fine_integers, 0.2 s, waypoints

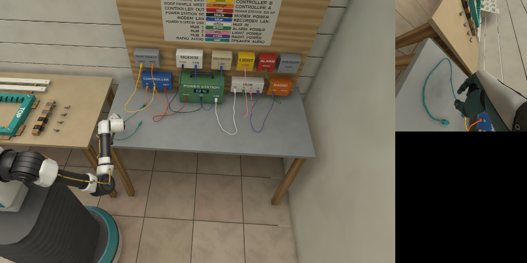R 518 -353 898, 52 -28 -80, 43 90 -3, 6, tips 15 32 123, 18 61 126, 6 44 72, -10 41 63, -21 39 58. Base. Camera -465 -836 2168, 60 2 -80, 4 -100 1
51755,-35250,89821,5400,24609,-2232,558,1453,3163,12308,1775,6086,12616,646,4356,7195,-971,4142,6318,-2138,3927,5756,0,0,0

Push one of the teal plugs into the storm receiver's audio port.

54681,-39247,90075,4510,25428,-1652,1433,1456,2671,12352,1533,6673,12536,645,4368,7464,-970,4118,6477,-2136,3931,5915,0,-2,-1
